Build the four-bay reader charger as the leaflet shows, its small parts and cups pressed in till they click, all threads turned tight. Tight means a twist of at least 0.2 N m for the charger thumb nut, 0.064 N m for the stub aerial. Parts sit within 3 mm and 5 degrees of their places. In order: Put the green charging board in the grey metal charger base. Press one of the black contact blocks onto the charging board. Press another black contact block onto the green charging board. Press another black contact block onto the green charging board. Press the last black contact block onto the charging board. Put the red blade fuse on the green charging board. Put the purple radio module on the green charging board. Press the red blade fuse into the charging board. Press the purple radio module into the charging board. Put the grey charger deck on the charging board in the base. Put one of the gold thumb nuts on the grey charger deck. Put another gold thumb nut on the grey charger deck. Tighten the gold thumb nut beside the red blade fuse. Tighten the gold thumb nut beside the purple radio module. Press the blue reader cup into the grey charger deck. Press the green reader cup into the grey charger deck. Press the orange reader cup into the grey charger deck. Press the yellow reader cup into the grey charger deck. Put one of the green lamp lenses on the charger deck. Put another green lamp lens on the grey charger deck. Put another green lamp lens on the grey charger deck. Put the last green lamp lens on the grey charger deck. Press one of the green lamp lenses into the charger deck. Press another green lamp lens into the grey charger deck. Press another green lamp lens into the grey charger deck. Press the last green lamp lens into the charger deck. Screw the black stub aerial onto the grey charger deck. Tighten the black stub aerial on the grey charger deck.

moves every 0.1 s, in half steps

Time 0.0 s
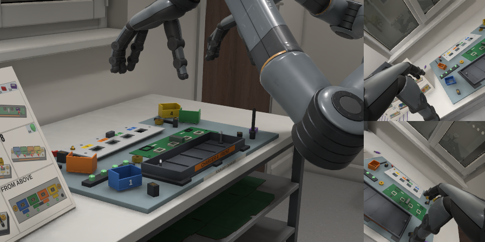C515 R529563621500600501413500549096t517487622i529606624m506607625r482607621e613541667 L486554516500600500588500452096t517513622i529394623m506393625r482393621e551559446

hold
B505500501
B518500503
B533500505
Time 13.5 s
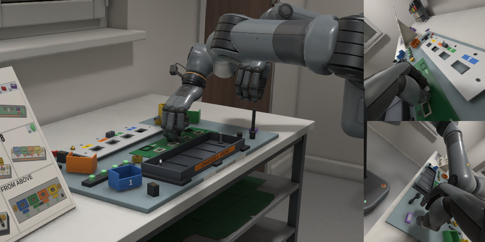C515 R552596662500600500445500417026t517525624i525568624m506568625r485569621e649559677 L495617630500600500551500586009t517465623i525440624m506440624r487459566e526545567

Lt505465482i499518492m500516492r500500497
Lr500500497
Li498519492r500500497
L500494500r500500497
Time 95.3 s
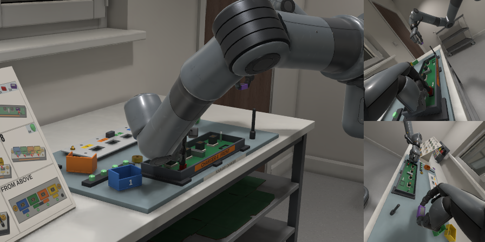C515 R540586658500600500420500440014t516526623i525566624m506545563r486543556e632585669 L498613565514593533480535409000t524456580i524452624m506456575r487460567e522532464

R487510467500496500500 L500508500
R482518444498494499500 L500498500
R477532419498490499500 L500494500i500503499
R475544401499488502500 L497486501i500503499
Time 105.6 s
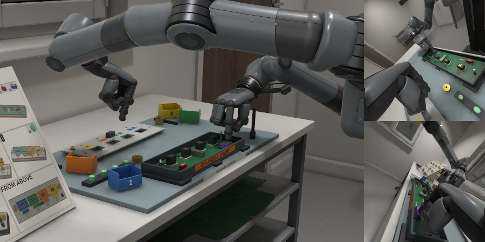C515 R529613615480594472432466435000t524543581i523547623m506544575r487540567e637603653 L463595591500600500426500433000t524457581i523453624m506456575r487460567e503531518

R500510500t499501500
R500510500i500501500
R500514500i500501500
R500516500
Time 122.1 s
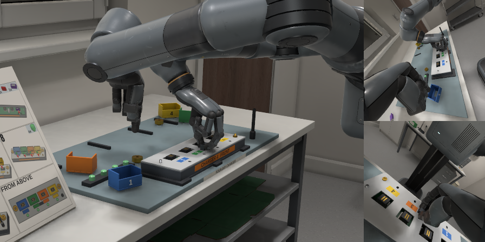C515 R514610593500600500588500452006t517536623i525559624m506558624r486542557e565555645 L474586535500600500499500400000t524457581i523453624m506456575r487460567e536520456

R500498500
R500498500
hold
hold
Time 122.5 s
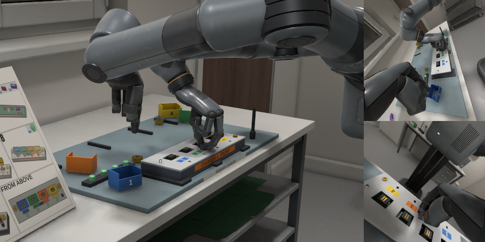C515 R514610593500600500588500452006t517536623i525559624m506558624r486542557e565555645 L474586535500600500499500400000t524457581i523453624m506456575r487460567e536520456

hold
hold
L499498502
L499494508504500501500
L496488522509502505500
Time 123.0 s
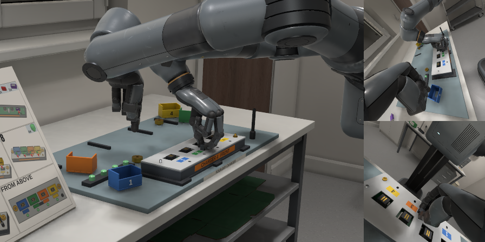C515 R514610593500600500588500452006t517536623i525559624m506558624r486542557e565555645 L474586536499600501499501400000t524457581i523453624m506456575r487460567e535520456

L490480539515504510500
L486468555522504515500
L485456569527504519500
L481448578533502521500
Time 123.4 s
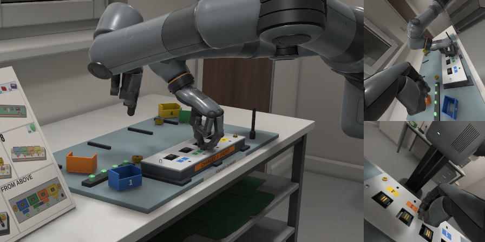C515 R514610593500600500588500452006t517536623i525559624m506558624r486542557e565555645 L471579548489598517495516401000t524457581i523453624m506456575r487460567e534520457

L477440583536498524500e487510506
L475434584538494525500e485514507
Rt503529487 L472430581538490523500e485512507
L469428578538484523500e481516510
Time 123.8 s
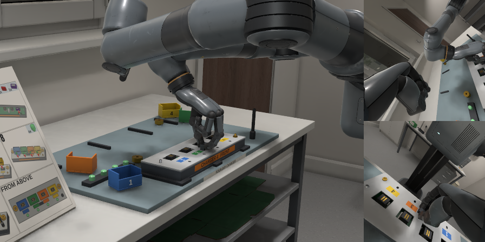C515 R514610593500600500588500452006t517536623i525559624m506558624r486542557e565555645 L465564567472587541494541409000t524457581i523453624m506456575r487460567e530522459

L466436566533478521500
L465450549526472516500
L466464534520468510500
L470486518510468502500
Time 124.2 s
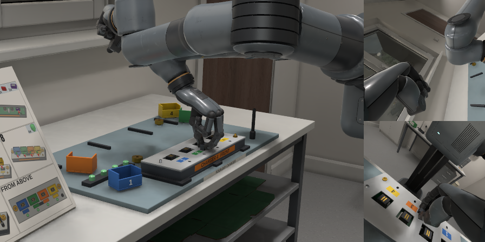C515 R514610593500600500588500452006t517536623i525559624m506558624r486542557e565555645 L457553579454573550505558419000t524457581i523453624m506456575r487460567e526527461

L473508505500466494500e489532500
L481526493492468486500e489542500
L491546479486472480500e492548499
L493548467486474475500e498542495
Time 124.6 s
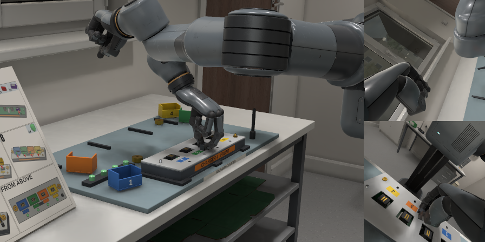C515 R514610593500600500588500452006t517536623i525559624m506558624r486542557e565555645 L452558577451580536529553420000t524457581i523453624m506456575r487460567e524535461

L502552460485478473500e504538491
L514556456482484470500e506538489
L525556456480488469500e506540489
L532550454482492470500e508538490
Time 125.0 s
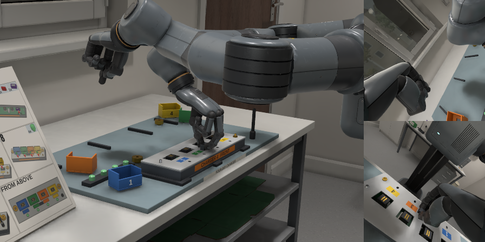C515 R514610593500600500588500452006t517536623i525559624m506558624r486542557e565555645 L455571567467593519549534420000t524457581i523453624m506456575r487460567e525543459

L537546454481496471500e513532488
L540540455483500472500e512528490
L541532460484504475500e512528492
L537526465487504478500e512522492
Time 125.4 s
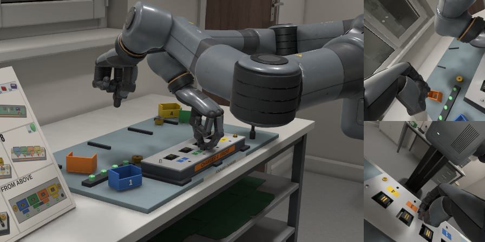C515 R514610593500600500588500452006t517536623i525559624m506558624r486542557e565555645 L465580557487599507555512417000t524457581i523453624m506456575r487460567e528550457

L533520470490504481500e512518492
L528514476492504486500e508516496
L519510484493504489500e506510496
L512506490e503504499
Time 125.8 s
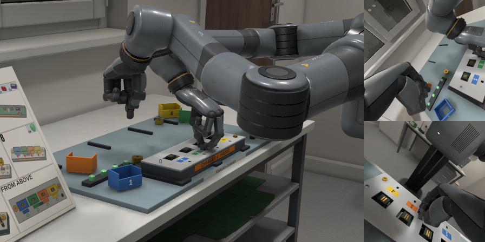C515 R514610593500600500588500452006t517536623i525559624m506558624r486542557e565555645 L471584551499600501553501415000t524457581i523453624m506456575r487460567e531553455

L504500495499500497500
hold
hold
hold
Lt500499501i500497501
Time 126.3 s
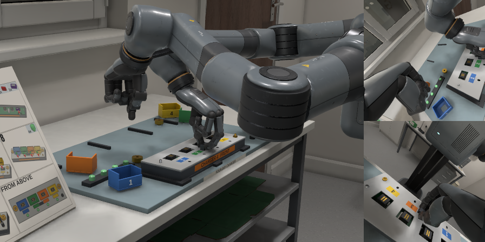C515 R514610593500600500588500452006t517536623i525559624m506558624r486542557e565555645 L472584550500600500553500415000t524457581i523453624m506456575r487460567e531553455

Lt500499510i501485504m500500508
Lt497512533i503465505m500493527
Lt494539541i504456501m500467544
Lt494552528i504463497m500443538
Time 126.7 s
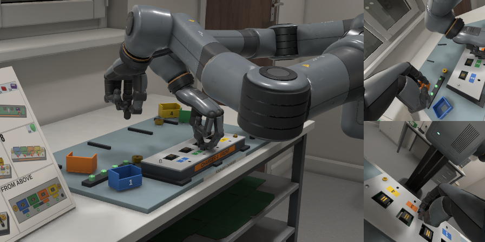C515 R514610593500600500588500452006t517536623i525559624m506558624r486542557e565555645 L472584550500600500553500415019t521469614i526420629m506447605r487460567e531553455

Lt497542508i503473494m500453520
Lt499522498i501486496m500471503
Lt500509498m500487499
Li500498500
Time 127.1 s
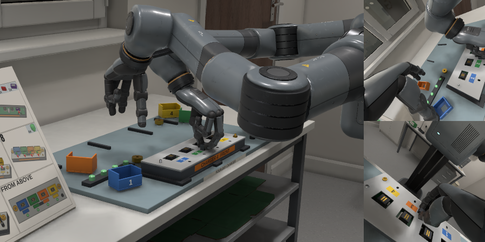C515 R514610593500600500588500452006t517536623i525559624m506558624r486542557e565555645 L472584550500600500553500415096t517512622i529395623m506397625r487460567e531553455

Lm500496500
hold
Rt502518494i499491497m500490495 L501502503t500496501i499510501m500506500
Rt500503499i500498499m500498499 L500504504500502500500t500491502i499515502m500512500
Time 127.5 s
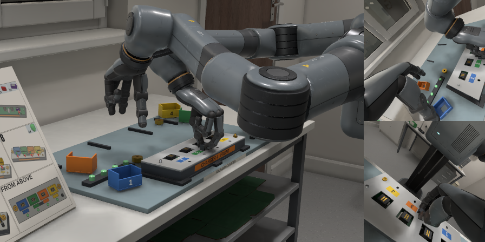C515 R514610593500600500588500452007t517535624i525559624m506558624r486542557e565555645 L472584551500600500553500415095t517510623i528401625m506397625r487460567e531553455

R500498500t500499500i500501500m500501500 L501508509500506500500t500490501i499514500m500512500
Rt500499500i500502500m500501500 L501518520500512500500t500488500i499512500m500512500
R500498500t500499500i500502500m500502500 L503528531500518500500t500488500i499511500m500512500
R500496500t500498500i500502500m500502500 L503532542500524500500t499488500i499512500m500512500
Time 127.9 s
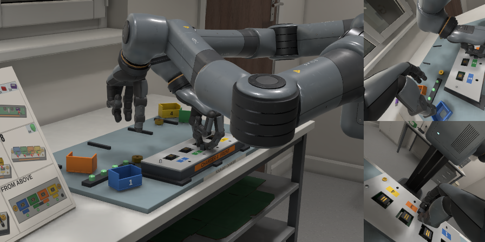C515 R514609593500600500588500452012t517533624i525561624m506560624r486542557e565555645 L472589556500600500543500410064t517495624i527417625m506413625r487460567e528557458

R500494500t500493499i501506500m500507500r500499503 L503536548500528500500t499487500i499512500m500512500
R502490501i500505500m500505500r500499505 L504538553500528500500t500488500i500505500m500512500
R501482503500502500500t500496500r500499505 L504538553500528500500t500490500i500504500m500505500
R498470506500504500500m500501500r500499506 L504536553499530502500t500497500m500504500
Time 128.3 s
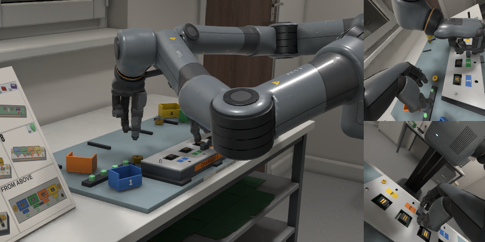C515 R514606593500600500587500451023t517527623i525566624m506566624r487541562e565554646 L473597567500600499522499403040t517481624i526426625m506425625r487460567e522564467

R495468513500512500500t500496500i500505500m500505500r500499505 L504538553500530500500t500497500
R489480528500528500500t500494500i501506500m500507500 L504538551502528501500t500499500i500502500m500502500
R483492545500544500500 L504536551502528501500t500499500i500501500
R479500561500558500500r500500501e532496546 L503536550500528500500t500499500i500499500
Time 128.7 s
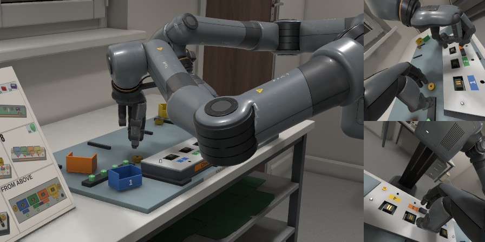C515 R511602600500600500572500431034t517521623i526572624m506572624r487540566e568553651 L474606579500600500500500400037t517480624i526428625m506427625r487460567e517570478

R474500569498566499500i500501500e540494552 L503536544500524500500i500499500
R473498571498570499500 L503532531499516502500
R473500571500570500500 L502526518499510502500
R473500571502570501500 L500514506
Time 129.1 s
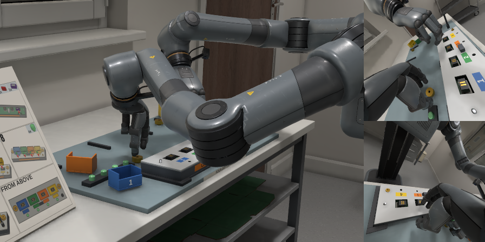C515 R505603616500600500527500404036t517521623i526573624m506573624r487540567e578553662 L474612585500600499488499401036t517480624i526427625m506427625r487460567e514573486

R473498571500568500500 L499506502
R473498571500570500500e548492537 L500502500502500501500
R473500571500570500500e545486534
R473500571500568500500
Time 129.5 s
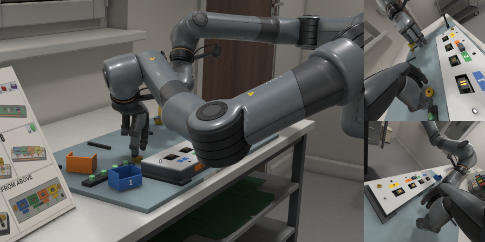C515 R499602632500600500474500403036t517521623i526573624m506573624r487540567e588551669 L474613585500600500488500401036t517480624i526427625m506427625r487460567e515574486

R473500571500570500500
R474500569500570500500
R475500572500568500500
R473500571502570501500
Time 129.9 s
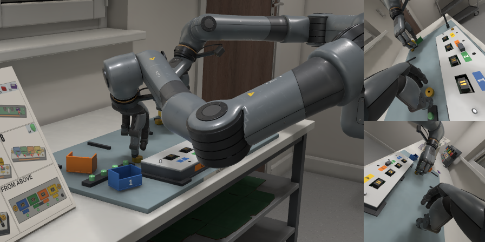C515 R494602648501600500429501430036t517521623i526573624m506573624r487540567e596550674 L474613585500600500488500401036t517480624i526427625m506427625r487460567e515574486

R474500569502570501500e527482512
R474502569499570502500e520484510
R474510569500568500500e507488505
R475524567500564500500
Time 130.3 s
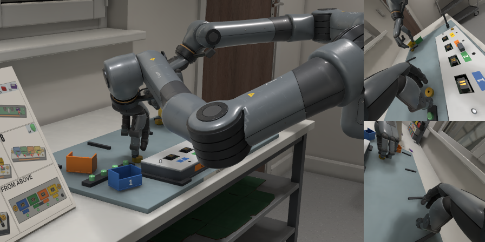C515 R488604664500600500403500475036t517521623i526573624m506573624r487540567e599547676 L474613585500600500488500401036t517480624i526427625m506427625r487460567e515574486

R476532559502558501500
R482542542502544501500
R490540526502528501500
R496528511
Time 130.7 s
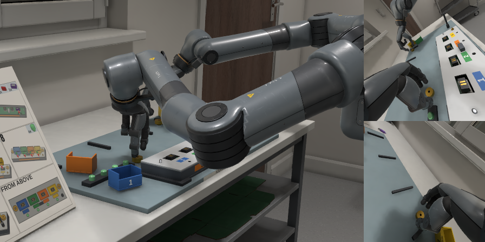C515 R485612672500600500400500504036t517521623i526573624m506573624r487540567e598550675 L474613585500600500488500401036t517480624i526427625m506427625r487460567e514574486

R499514504500504500500
hold
hold
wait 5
R501504503 L502504501
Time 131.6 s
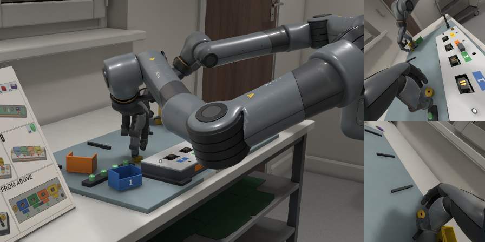C515 R485613672500600500400500505036t517521623i526573624m506573624r487540567e598551675 L474613585500600500488500401036t517480624i526427625m506427625r487460567e514574486

R502508505 L502508501501500498500
R502516505 L502516501
R501522503t500503500i500498500m500498500 L500522500t500497500i500503500m500503500
R499520502t500505500i500496500m500496500 L500518500t500495500i500505500m500505500
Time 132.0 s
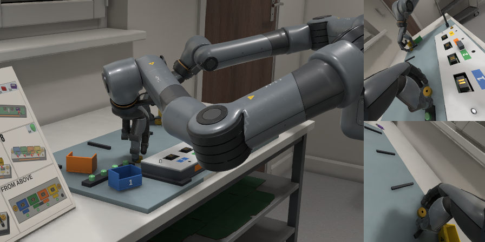C515 R485616673500600500400500505035t517521623i526572624m506572624r487540567e598552675 L474616585500600500488500401035t517479624i526428625m506428625r487460567e515576486

R500512500t500505500i500496500 L502510501t500495500i500505500m500505500
Rt500504500i500496500m500496500 L502504501t500495500i499505500m500505500
Rt500504500i500496500m500496500 Lt500496500i499505500m500505500
Ri500496500m500496500 Lt500496500i499505500m500505500
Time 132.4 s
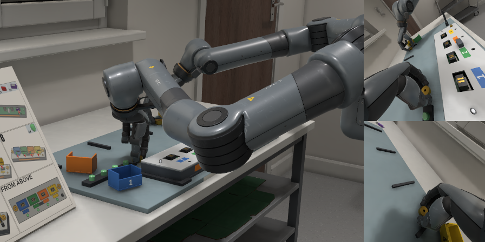C515 R485618673500600500400500505024t517527623i525567624m506567624r487540567e598553675 L474618585501600500488500401022t517473624i525434625m506434625r487460567e515576486

Rt500503500i500496500m500496500 Lt500496500i499506500m500505500
Rt500504500i500496500m500496500 Lt500499500i500501500m500501500
Rt500499500i500498500m500501500 Lt500494498i500503499m500502499r500500499
Rt501504498m500499499r500500499 Lt501488497i500505498m500504498r500500497
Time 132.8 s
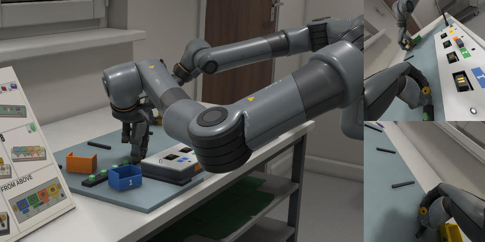C515 R485618673500600500400500505020t517528624i525564625m506565625r487540567e598553675 L474618585500600500488500401020t517472624i525436625m506437625r487460567e515576486

Rt501510497i500497499m500496498r500500497 L500496500t501486496i500506498m500505497
L501486498r500500497
R500494500t501508499i500496499r500500497 L505466493t501487497i499508498m500506498r500500497
R500486500r500500497 L510448485500502500500m500507498r500500497
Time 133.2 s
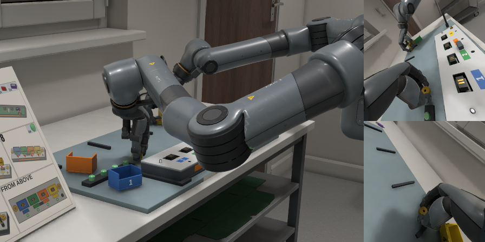C515 R485617673500600500400500505018t517530623i525564625m506565624r487540564e598553675 L475614585500600500488500401017t517470623i525436625m506437624r487460563e515575485

R502468494502498501500r500500497 L522442464500506500500r500500497
R505452487502496501500r500500497 L536444445500508500500
R513436466500490500500 L546462428500510500500r500499497e528466431
R521430444500484500500t500507498r500501497 L550482423498512499500
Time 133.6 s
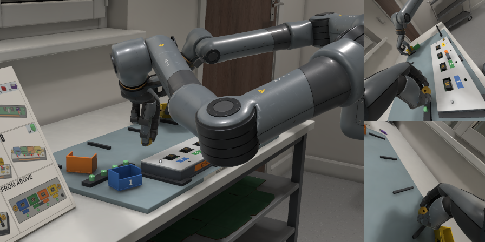C515 R486608670500600500400500501018t517530624i525564625m506565624r487540560e600549676 L482603574500600500483500401017t517471624i525437625m506438624r487460559e518569474

R529434423501478498500 L541502436498510499500
R535446408501472498500t500509498i500495499r500501498 L530514456501508498500m500506498r500499498
R537464401498468499500t501510497i500495498m500495498r500501499 L515518476
R538482399498468499500t501511497i500494498m500494498r500501499e511482504 L506516489
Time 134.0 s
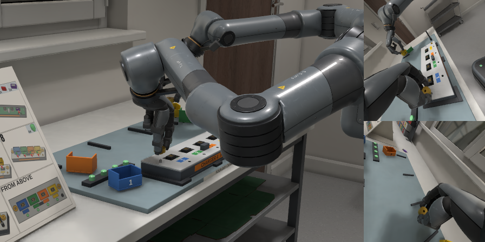C515 R493596651500600501402500481018t516530623i525564625m506565624r487542557e604543678 L488605563500600501477501403017t517471624i525437625m506438625r487458557e525566464

R539494397500468500500r500501499e503490503 L501508496498500499500
R539498397500468500500e499498502
R538500399499470497500
R537500403499470497500
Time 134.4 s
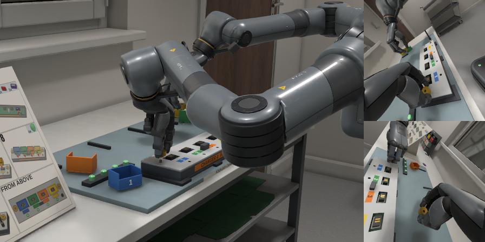C515 R501595628500600501409500458017t516530623i525564624m506565624r486543556e603542678 L489606563500600500477500403017t517471624i525437625m506438625r487458556e525566464

R531500418498474499500
R524500436500480500500
R515500461500488500500
R507500481
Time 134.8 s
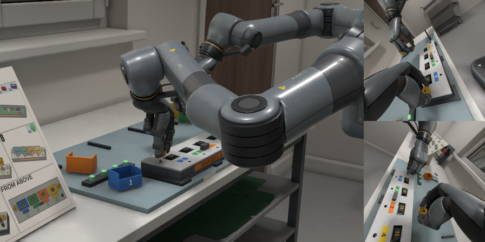C515 R507595614500600501417500445017t516530623i525564624m506565624r486543556e601543677 L488606563501600500477500403017t517471624i525437625m506438625r487458556e525566464

R502500494498498499500
hold
hold
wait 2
R502500501
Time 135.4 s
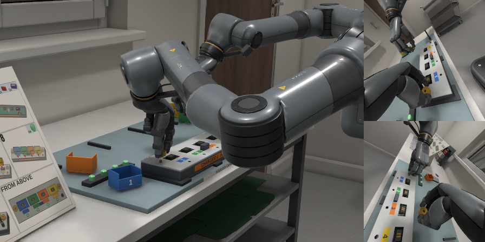C515 R507595613500600500417500444017t516530623i525564624m506565624r486543556e601543677 L488606563501600500477500403017t517471624i525437625m506438625r487458556e525566464

hold
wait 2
L501502503
L500506504
L500506506
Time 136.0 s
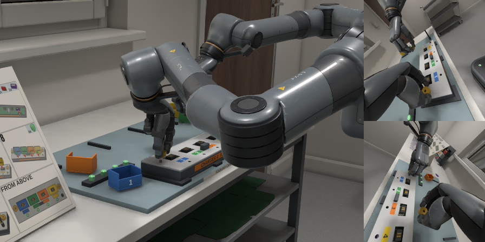C515 R507595613500600500417500444017t516530623i525564624m506565624r486543556e601543677 L489606563501600500477500403017t517471624i525437625m506438625r487458556e525566464

L500506506
L500508504t502486496r500499500
L502510501
L500510500
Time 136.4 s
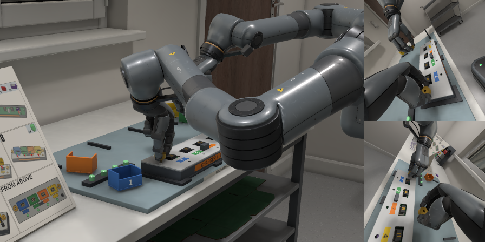C515 R507595613500600500417500444017t516530623i525564624m506565624r486543556e601543677 L488608564500600500477500403017t517471624i525437625m506437625r486457556e525567465

L501514498
L500500500
hold
L500500500
